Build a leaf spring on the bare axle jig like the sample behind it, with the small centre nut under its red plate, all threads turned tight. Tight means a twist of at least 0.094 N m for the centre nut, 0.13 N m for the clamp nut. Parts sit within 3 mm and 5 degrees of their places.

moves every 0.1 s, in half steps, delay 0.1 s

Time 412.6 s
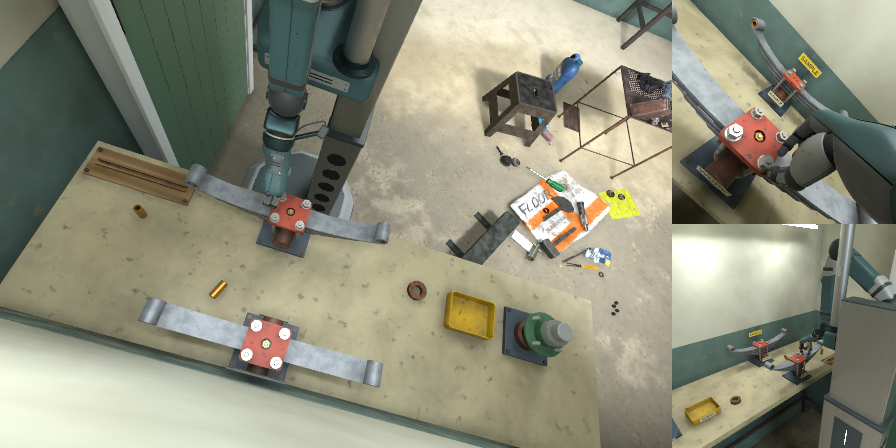C565 R504680337500600500482500402010t515529624i515564625m506543574e507540372

R552500525500486500500
R543500565t514507500
R505498566498504500500t517511500
R465498535500514500500t504503500
R455500471t499500500i499500500
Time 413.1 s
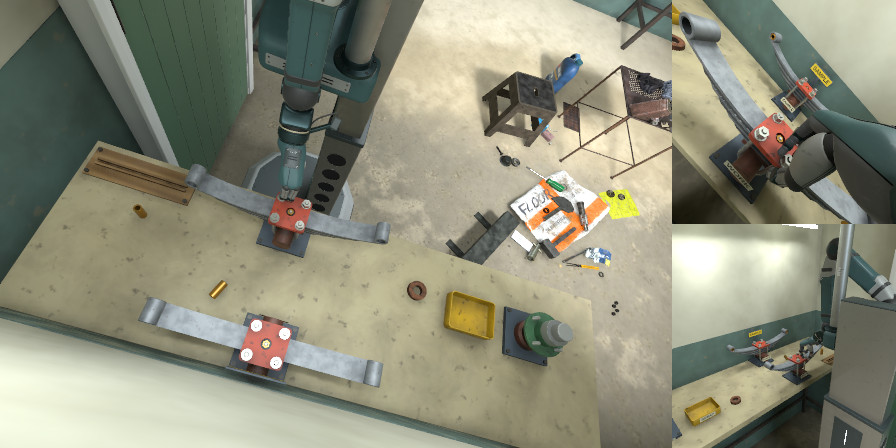C565 R512680344500600500488499401010t517529624i516565625m506543574e511539372

R461502425
R487502436500498500500t498499500i495500500
R530498479498490500500i498500500
R535498533t499512498i500500501
R509500572498500500500t503513499i499500500
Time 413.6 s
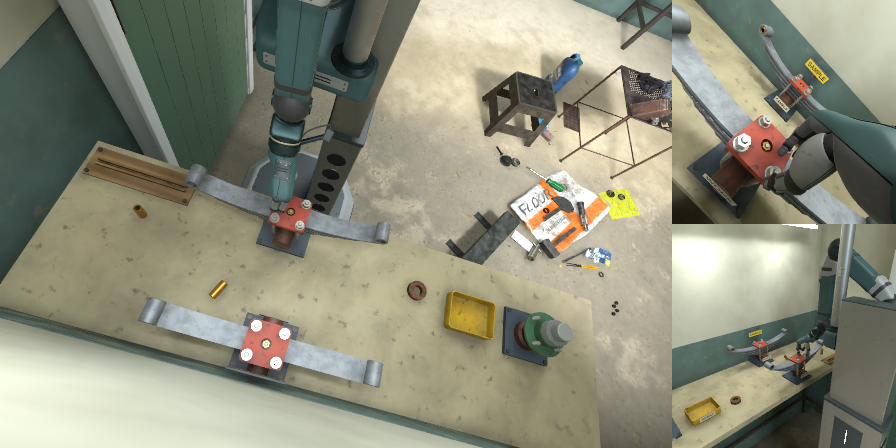C565 R509680336500600500487501401021t512518625i515565625m507544574e510539372

R471500563500510500500
R450500523500516500500t500501500i500499499
R456502491t500499500i498490498
R468502475502504500500i496487497
R498500476502498500500i500487497
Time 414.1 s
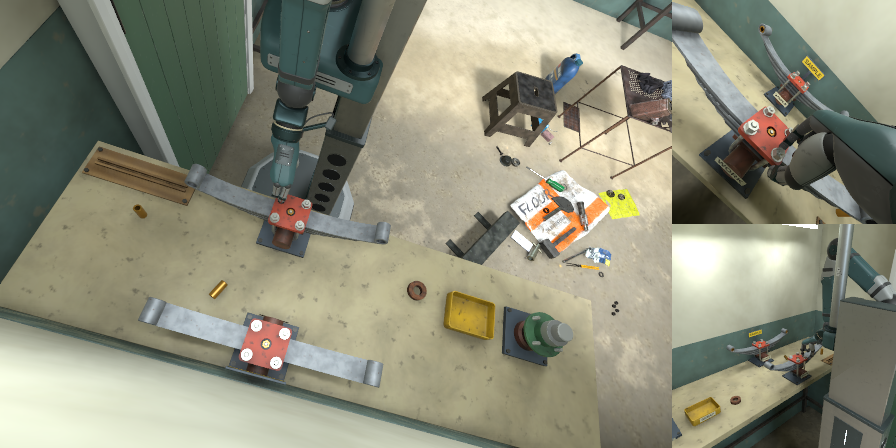C565 R507680343500600499482499402013t515530624i515572627m506543574e508539372

R524498484500494500500i500497499
R522500494i500502501
R506500500500498500500
hold
hold
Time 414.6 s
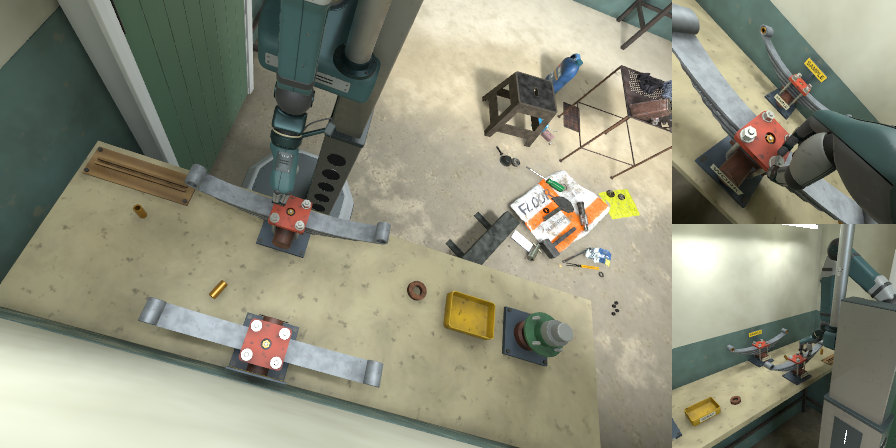C565 R508680340500600500485500401009t515529624i516564625m506543574e509539372

hold
hold
R498482500
R496466494500502500500t500494500i499506500
R477460466498510496500t500482500i499518500
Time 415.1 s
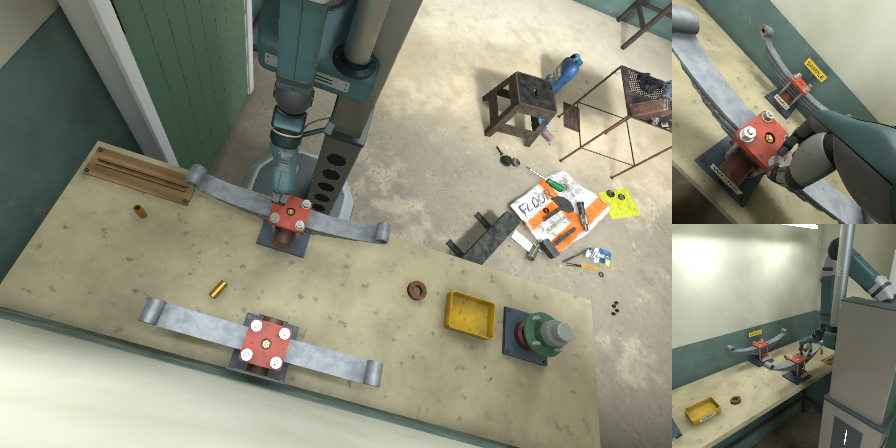C565 R508679340500600500485500401010t515529624i516564625m506543574e509538373

R453464435498522492500t500482500i500518500
R436470413496528490500
R430478407496528488500
R428490405496528488500i500501500
R430502407496526490500
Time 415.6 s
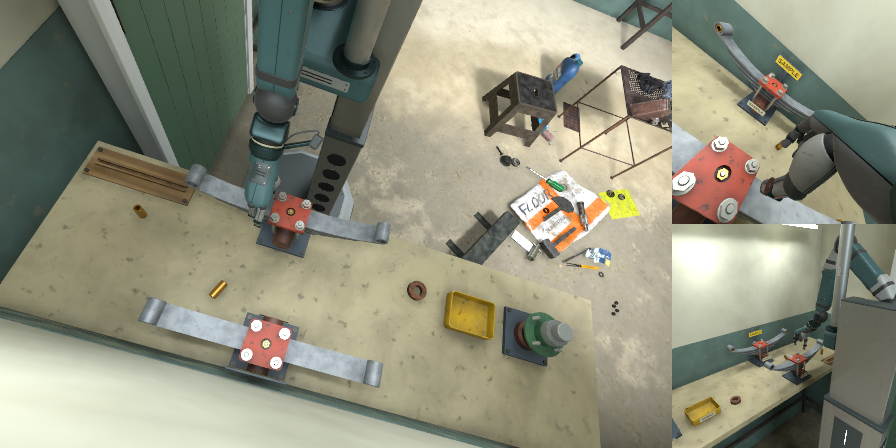C565 R497671323507600497468499405038t515511624i515583625m506543574e505534378

R432528413494524490500
R439556423494522492500
R449580435494518492500
R457594443496514494500
R461598449496512494500
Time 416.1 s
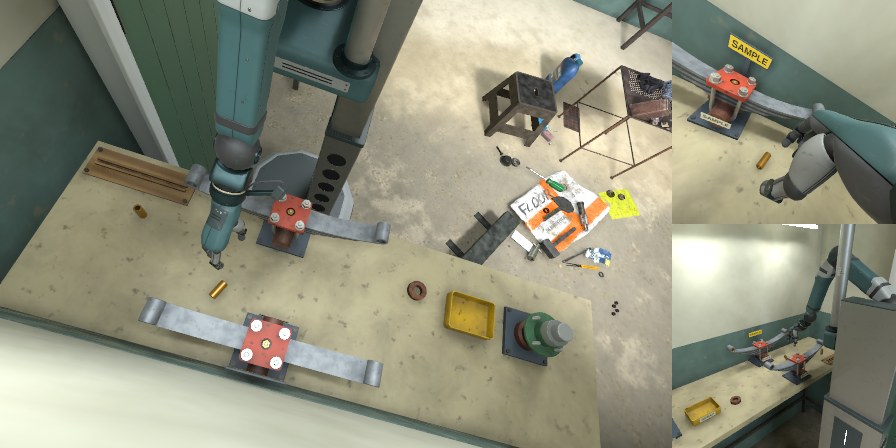C565 R482680301515599491449500414039t515510624i515583625m506543574e497549368

R463592455496512496500
R469572467496510496500
R480548478496506498500
R490524490
hold
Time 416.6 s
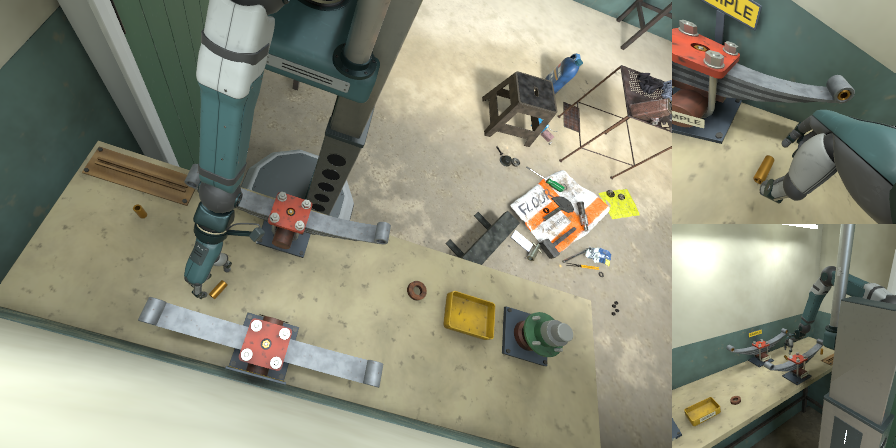C565 R474700290518598488441501419039t515510624i515583625m506543574e491570360

hold
hold
hold
R502512498
R506524494
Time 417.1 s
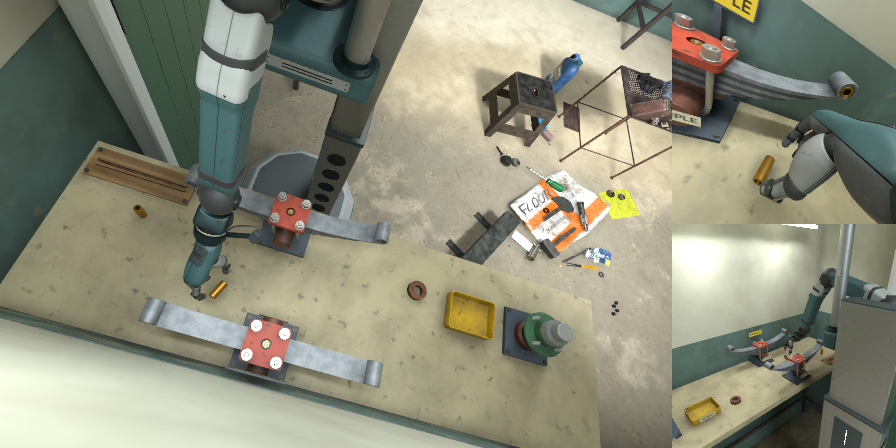C565 R473701290518598487441500419039t515510624i515583625m506543574e491572359

R506532494
R504532496
R502528498
R502526500t500505500i500495500
R500522500
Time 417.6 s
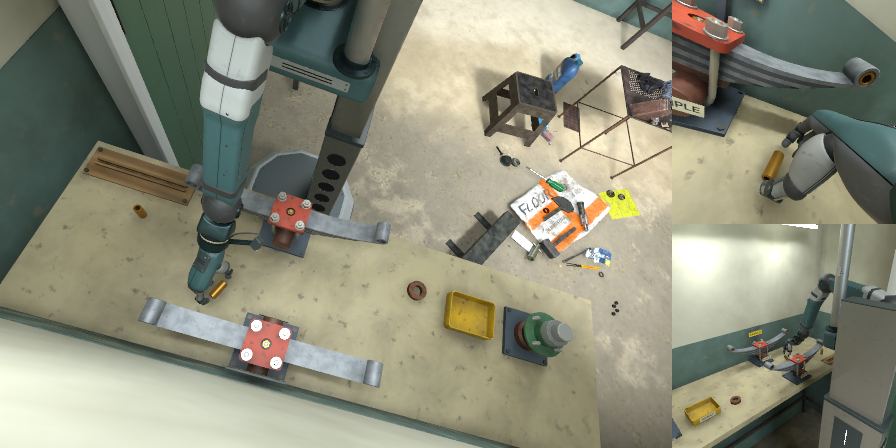C565 R474709289518597487442500419038t515510624i515583626m506543574e491578358

R500518500t500505500i500495500
R500510500t500504500i500495500
Rt500503500i500495500
Rt500504500i500495500
R500500502500500500500t500504500i500495500
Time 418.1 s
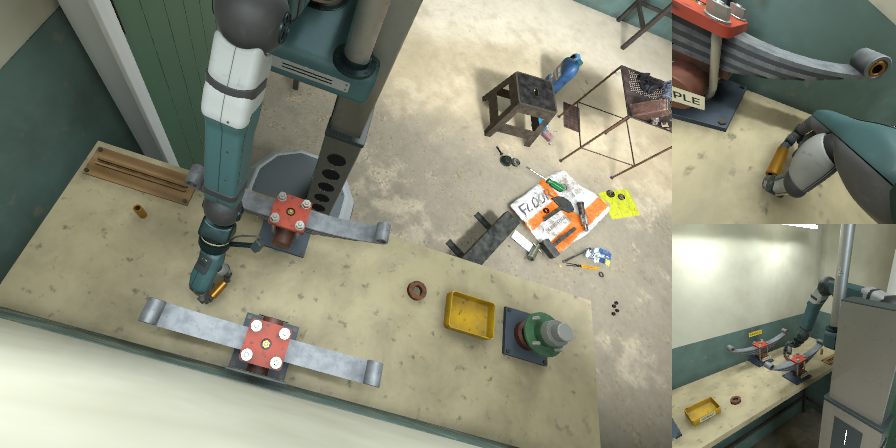C565 R474712289518597487442500419027t515517624i515575626m506543574e491582357

Rt500504500i500495500
Rt500504500i500494500
Rt500502499i500497499
Rt501507499i501493498m500500498
R500498500t501512498i501488497m500500497
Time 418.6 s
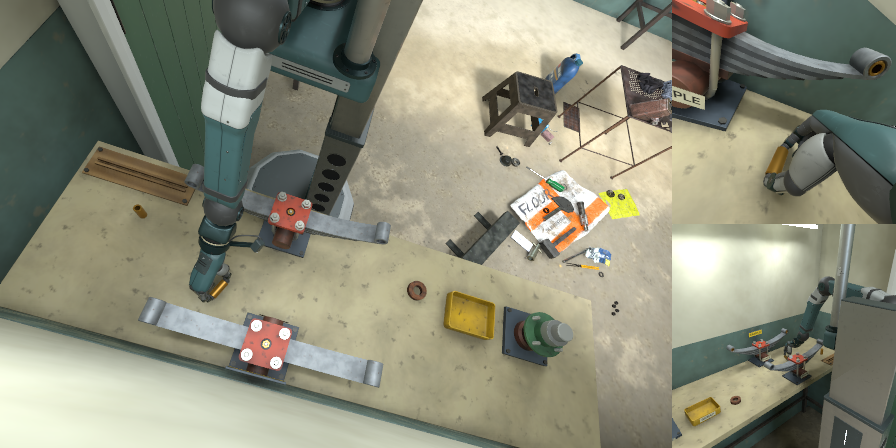C565 R474712289518597487442500419023t515520624i515571625m506543574e491582357

R500492500t501513498m500500497
R500484500t501514497i501488497m500500497
R496466500498502500500m500500497
R486454500498506498500m500500497
R460464501494516494500t501512498m500500497
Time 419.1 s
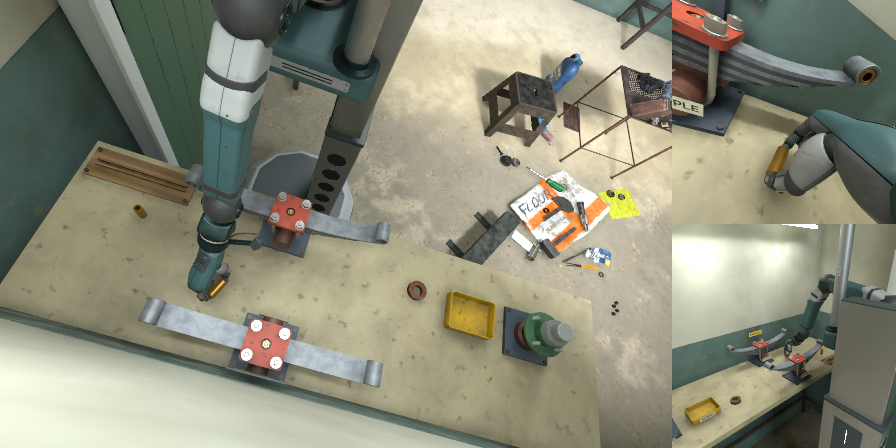C565 R474707289518597486441499419020t515522624i515569625m506544569e491579357

R432486503488526490500
R418500503484532490500m500500497
R412504504484534488500
R412504504484534488500
R412506508484532490500m500501498
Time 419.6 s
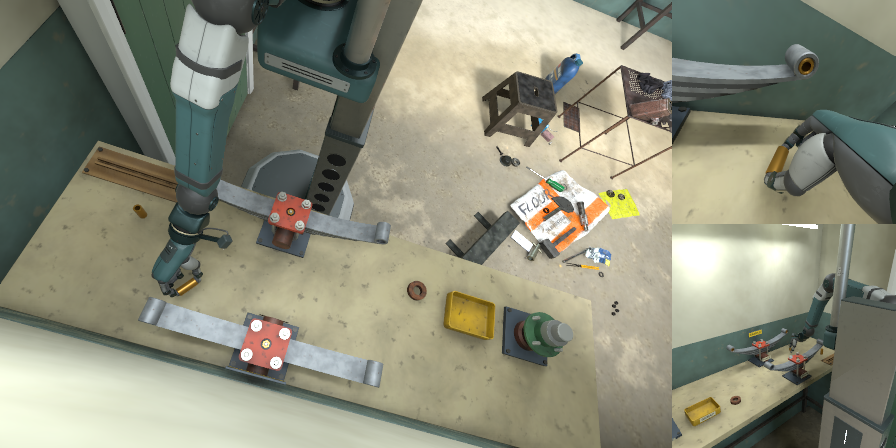C565 R456705289521593470422497437020t515521624i515569625m506544565e483579361

R410504506482532490500
R408504506480532490500
R406504506480532490500
R406506506480532490500
R406506506480530490500
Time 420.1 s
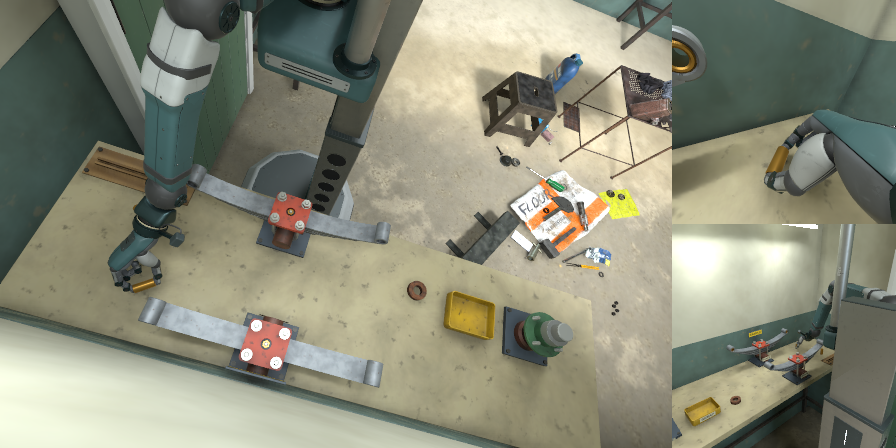C565 R433706289518584450408497462020t515521624i515569625m506545563e473586365

R408508506480530490500
R422516505482524492500
R442524507486518494500
R468522505
R488518502
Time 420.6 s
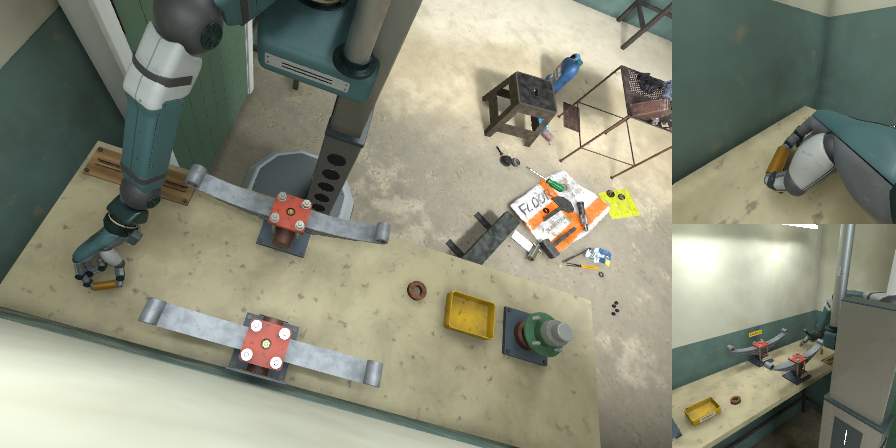C565 R414710289512575434402500482020t515521624i515569625m506545563e466599370

R498514502
R498512504
R498506502t500512498i502489498
hold
hold
